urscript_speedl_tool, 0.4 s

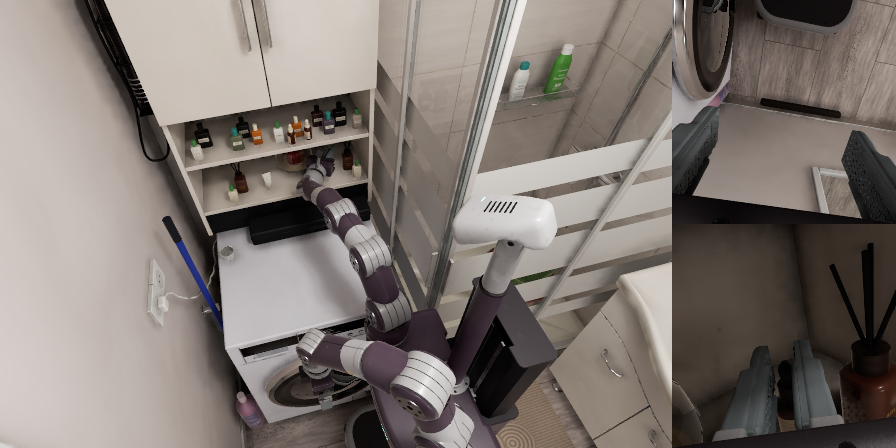R -69 991 1230, 32 1 95, 95 0 -32, 17. L -83 1062 378, 0 100 0, 24 0 -97, 94. Camera 2062, -3 76 65, 100 4 0

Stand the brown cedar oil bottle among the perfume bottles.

speedl(in_tool([0.029, -0.008, -0.124, 0.38, 0.01, -0.01]), a=5) # right
rq_move(255) # right
speedl(in_tool([0.000, 0.000, 0.000, 0.00, 0.00, 0.00]), a=5) # left
rq_move(0) # left
